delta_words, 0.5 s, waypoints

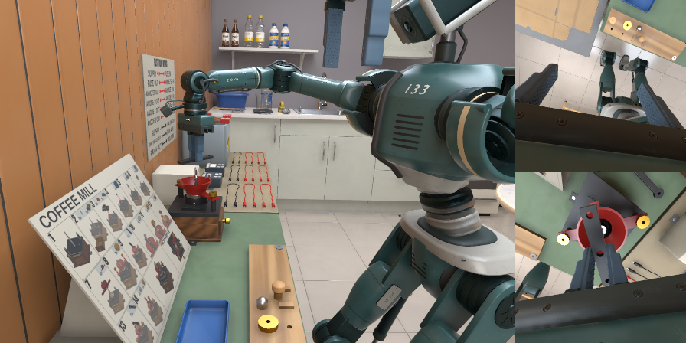R -170 231 987, 0 100 -1, -73 1 68, 17. L 112 -25 451, 0 100 0, -16 0 99, 110. Base. Camera 1224, 1 26 96, 100 -3 0

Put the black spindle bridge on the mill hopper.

R left 2 down 10 away 1 tipaway 0 close 17 L right 0 tipaway 0 B499500500
